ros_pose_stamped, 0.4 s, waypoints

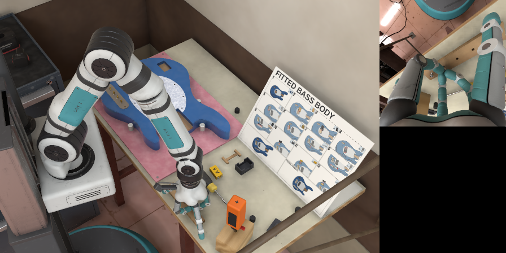R 380 -155 16, 0 0 -100, 96 28 0, 3, tips 0 -9 132, 103 -33 138, 8 9 133, -6 6 132, -100 -32 139. Base. Camera 119 -972 1354, 21 64 -74, 94 -33 -2
pose: {position: {x: 0.3799, y: -0.1549, z: 0.0156}, orientation: {x: -0.601, y: -0.799, z: 0.001, w: 0.000}}
gripper: {position: 0.0035}
thumb: {thumb_x: 0.0000, thumb_y: -0.0093, thumb_z: 0.1323}
index: {index_x: 0.1026, index_y: -0.0331, index_z: 0.1379}
middle: {middle_x: 0.0075, middle_y: 0.0088, middle_z: 0.1327}
ring: {ring_x: -0.0056, ring_y: 0.0062, ring_z: 0.1323}
little: {little_x: -0.1001, little_y: -0.0324, little_z: 0.1390}
base: {forward: 0.0000, left: 0.0000, turn_left: 0.000}

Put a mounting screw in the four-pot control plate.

pose: {position: {x: 0.3802, y: -0.1157, z: 0.0404}, orientation: {x: -0.601, y: -0.799, z: 0.001, w: 0.000}}
gripper: {position: 0.0000}
thumb: {thumb_x: 0.0000, thumb_y: -0.0076, thumb_z: 0.1311}
index: {index_x: 0.1023, index_y: -0.0329, index_z: 0.1381}
middle: {middle_x: 0.0048, middle_y: 0.0070, middle_z: 0.1308}
ring: {ring_x: -0.0036, ring_y: 0.0054, ring_z: 0.1309}
little: {little_x: -0.1011, little_y: -0.0324, little_z: 0.1380}
